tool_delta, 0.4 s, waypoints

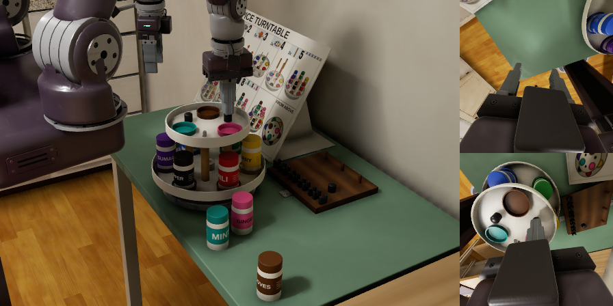R -2 522 1149, 1 100 0, 95 -1 32, 0. L -183 503 1367, 1 100 0, -8 0 -100, 60. Base. Camera 704, 0 48 88, 100 0 0

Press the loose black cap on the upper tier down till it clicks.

R500499503500500500501 L501499500500500500500 B500500500
